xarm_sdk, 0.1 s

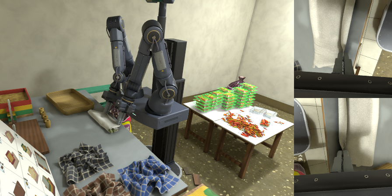R 328 -43 801, 41 3 -91, 91 5 41, 2. L 326 114 803, 41 2 -91, -91 -5 -41, 2. Base. Camera 836 997 1390, -57 -72 -39, -80 59 7
right.set_servo_cartesian([327.7, -43.4, 801.2, 156.0, -0.3, 93.2])
right.set_gripper_position(16)
left.set_servo_cartesian([326.0, 113.7, 802.9, -155.8, 0.0, -86.9])
left.set_gripper_position(15)
base.move(0.0, 0.0, 0.0)

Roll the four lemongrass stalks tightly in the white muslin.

right.set_servo_cartesian([327.8, -43.3, 801.0, 156.0, -0.3, 93.2])
right.set_gripper_position(23)
left.set_servo_cartesian([325.9, 114.1, 801.9, -155.8, 0.0, -86.9])
left.set_gripper_position(23)
base.move(0.1, 0.0, 0.0)
